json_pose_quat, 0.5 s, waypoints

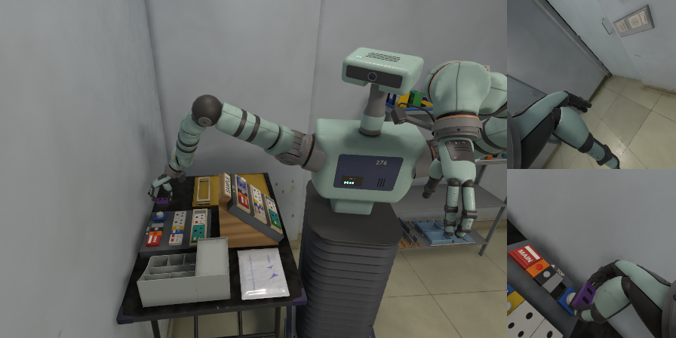R 43 -724 132, 0 0 -100, 23 -97 0, 39, tips 13 13 105, 17 65 105, 3 66 105. L 534 -7 503, 0 0 -100, -100 0 0, 81, tips 13 10 103, 18 -89 104, 3 -90 105. Base. Camera 956 -258 783, -88 -10 -47, -12 99 1
{"right": {"position": [0.043, -0.724, 0.132], "rotation": [0.001, -0.993, -0.117, 0.000], "gripper": 0.039, "thumb": [0.013, 0.013, 0.105], "index": [0.017, 0.065, 0.105], "middle": [0.003, 0.066, 0.105]}, "left": {"position": [0.534, -0.007, 0.503], "rotation": [0.001, 0.707, -0.707, 0.000], "gripper": 0.081, "thumb": [0.013, 0.010, 0.103], "index": [0.018, -0.089, 0.104], "middle": [0.003, -0.090, 0.105]}, "base": [0.000, 0.000, 0.000]}

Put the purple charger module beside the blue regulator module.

{"right": {"position": [0.076, -0.740, 0.095], "rotation": [0.001, -0.993, -0.116, 0.001], "gripper": 0.025, "thumb": [0.014, 0.036, 0.100], "index": [0.017, 0.050, 0.102], "middle": [0.004, 0.057, 0.103]}}
